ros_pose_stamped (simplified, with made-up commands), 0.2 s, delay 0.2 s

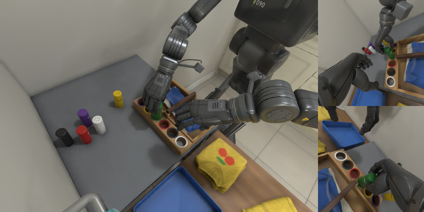R 531 27 115, 0 0 -100, 87 50 0, 29, tips 15 27 124, 21 71 125, 4 71 125, -12 66 121, -27 68 110. L 510 180 192, 12 -12 -98, -69 70 -17, 55, tips 15 -12 124, 21 -82 125, 4 -82 125, -13 -83 122, -27 -85 109. Base. Camera 764 342 608, -37 -50 -78, -86 51 8
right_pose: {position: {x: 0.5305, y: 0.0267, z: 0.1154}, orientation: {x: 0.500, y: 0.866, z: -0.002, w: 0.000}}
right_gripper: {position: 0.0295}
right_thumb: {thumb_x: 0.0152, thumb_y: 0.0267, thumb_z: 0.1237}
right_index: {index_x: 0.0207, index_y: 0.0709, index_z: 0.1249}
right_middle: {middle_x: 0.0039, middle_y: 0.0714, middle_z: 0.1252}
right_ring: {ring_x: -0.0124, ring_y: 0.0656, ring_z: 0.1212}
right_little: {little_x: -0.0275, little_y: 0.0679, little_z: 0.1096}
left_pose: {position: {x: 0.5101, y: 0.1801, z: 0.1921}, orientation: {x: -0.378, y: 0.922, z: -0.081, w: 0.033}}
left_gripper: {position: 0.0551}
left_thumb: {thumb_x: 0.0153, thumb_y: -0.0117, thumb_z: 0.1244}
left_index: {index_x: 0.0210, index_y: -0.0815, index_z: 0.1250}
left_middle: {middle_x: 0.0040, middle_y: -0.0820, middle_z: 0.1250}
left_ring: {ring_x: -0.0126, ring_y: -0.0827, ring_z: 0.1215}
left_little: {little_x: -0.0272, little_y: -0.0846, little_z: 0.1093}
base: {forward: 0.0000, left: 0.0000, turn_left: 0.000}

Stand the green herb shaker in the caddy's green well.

right_pose: {position: {x: 0.5305, y: 0.0264, z: 0.1069}, orientation: {x: 0.500, y: 0.866, z: -0.002, w: 0.000}}
right_gripper: {position: 0.0148}
right_thumb: {thumb_x: 0.0162, thumb_y: 0.0380, thumb_z: 0.1208}
right_index: {index_x: 0.0202, index_y: 0.0639, index_z: 0.1233}
right_middle: {middle_x: 0.0044, middle_y: 0.0671, middle_z: 0.1239}
right_ring: {ring_x: -0.0125, ring_y: 0.0656, ring_z: 0.1213}
right_little: {little_x: -0.0275, little_y: 0.0685, little_z: 0.1095}
left_pose: {position: {x: 0.5101, y: 0.1803, z: 0.1921}, orientation: {x: -0.378, y: 0.922, z: -0.081, w: 0.033}}
left_gripper: {position: 0.0555}
left_thumb: {thumb_x: 0.0146, thumb_y: -0.0121, thumb_z: 0.1244}
left_index: {index_x: 0.0210, index_y: -0.0813, index_z: 0.1250}
left_middle: {middle_x: 0.0040, middle_y: -0.0822, middle_z: 0.1250}
left_ring: {ring_x: -0.0128, ring_y: -0.0823, ring_z: 0.1216}
base: {forward: 0.0001, left: 0.0000, turn_left: 0.000}
